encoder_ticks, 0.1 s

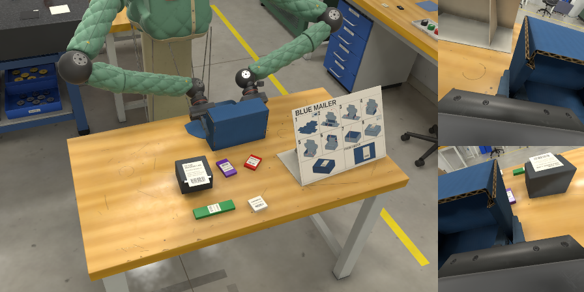R joints 79 34 -118 123 -1 -86 114, 693 -66 67, 89 0 -46, 0 -100 0, 8. L joints 67 50 -105 126 -7 -76 101, 700 169 69, 89 0 -46, 0 -100 0, 8. Torso joints 714. Base. Camera 1864 -550 1177, -67 30 -68, 38 92 4
2945,2439,701,3448,2038,1072,3340,8,2811,2617,856,3476,1964,1185,3197,8,714,0,0,2048

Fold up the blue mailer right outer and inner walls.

2963,2448,718,3453,2124,1106,3315,0,2841,2616,858,3478,2063,1205,3168,0,715,0,0,2048
